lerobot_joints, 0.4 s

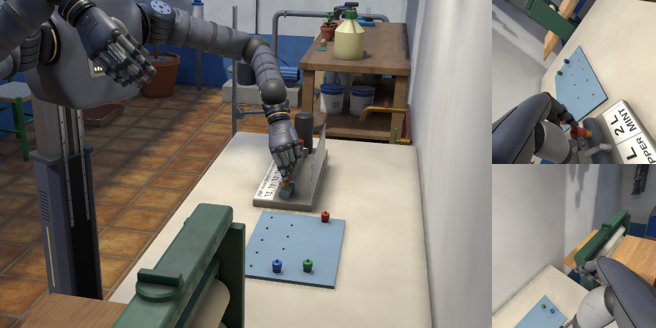R joints 69 62 -31 124 -115 91 -74, 522 -253 450, 43 61 -67, 76 -65 -10, 96, tips 15 -12 123, 21 106 124, 4 106 125, -13 107 122, -28 104 102. L joints 57 57 -76 106 58 -39 -10, 545 202 85, 28 11 -95, -53 85 -6, 4, tips 15 -35 123, 15 -63 125, 7 -45 63, -10 -43 55, -22 -42 51. Torso joints 784. Base. Camera 1359 -1049 696, -56 74 -36, 80 61 1
{"right_j1.pos": 68.8, "right_j2.pos": 62.0, "right_j3.pos": -30.7, "right_j4.pos": 123.7, "right_j5.pos": -115.2, "right_j6.pos": 90.9, "right_j7.pos": -73.7, "right_grip.pos": 100, "right_thumb_x.pos": 14.9, "right_thumb_y.pos": -12.0, "right_thumb_z.pos": 123.1, "right_index_x.pos": 21.1, "right_index_y.pos": 105.6, "right_index_z.pos": 124.2, "right_middle_x.pos": 3.9, "right_middle_y.pos": 106.3, "right_middle_z.pos": 125.3, "right_ring_x.pos": -12.6, "right_ring_y.pos": 106.7, "right_ring_z.pos": 121.6, "right_little_x.pos": -28.2, "right_little_y.pos": 104.4, "right_little_z.pos": 102.2, "left_j1.pos": 56.7, "left_j2.pos": 57.5, "left_j3.pos": -75.8, "left_j4.pos": 106.3, "left_j5.pos": 58.5, "left_j6.pos": -39.2, "left_j7.pos": -9.5, "left_grip.pos": 5, "left_thumb_x.pos": 15.2, "left_thumb_y.pos": -34.6, "left_thumb_z.pos": 123.5, "left_index_x.pos": 15.4, "left_index_y.pos": -62.9, "left_index_z.pos": 125.2, "left_middle_x.pos": 6.9, "left_middle_y.pos": -45.3, "left_middle_z.pos": 62.7, "left_ring_x.pos": -10.1, "left_ring_y.pos": -43.4, "left_ring_z.pos": 55.4, "left_little_x.pos": -22.0, "left_little_y.pos": -41.8, "left_little_z.pos": 50.5, "t1.pos": 783.6, "forward.pos": 0.0, "left.pos": 0.0, "turn_left.pos": 0.0}

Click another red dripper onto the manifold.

{"right_j1.pos": 68.9, "right_j2.pos": 62.0, "right_j3.pos": -30.6, "right_j4.pos": 123.6, "right_j5.pos": -115.1, "right_j6.pos": 91.0, "right_j7.pos": -73.8, "right_grip.pos": 100, "right_thumb_x.pos": 14.9, "right_thumb_y.pos": -12.0, "right_thumb_z.pos": 123.1, "right_index_x.pos": 21.1, "right_index_y.pos": 105.6, "right_index_z.pos": 124.2, "right_middle_x.pos": 3.9, "right_middle_y.pos": 106.3, "right_middle_z.pos": 125.3, "right_ring_x.pos": -12.6, "right_ring_y.pos": 106.7, "right_ring_z.pos": 121.6, "right_little_x.pos": -28.2, "right_little_y.pos": 104.3, "right_little_z.pos": 102.2, "left_j1.pos": 58.0, "left_j2.pos": 57.1, "left_j3.pos": -75.7, "left_j4.pos": 107.2, "left_j5.pos": 58.8, "left_j6.pos": -42.7, "left_j7.pos": -8.9, "left_grip.pos": 0, "left_thumb_x.pos": 21.9, "left_thumb_y.pos": -79.1, "left_thumb_z.pos": 97.5, "left_index_x.pos": 25.7, "left_index_y.pos": -15.7, "left_index_z.pos": 95.4, "left_middle_x.pos": 6.8, "left_middle_y.pos": -45.4, "left_middle_z.pos": 62.7, "left_ring_x.pos": -10.2, "left_ring_y.pos": -43.7, "left_ring_z.pos": 55.3, "left_little_x.pos": -21.6, "left_little_y.pos": -41.8, "left_little_z.pos": 50.5, "t1.pos": 783.3, "forward.pos": 0.1, "left.pos": 0.0, "turn_left.pos": 0.0}
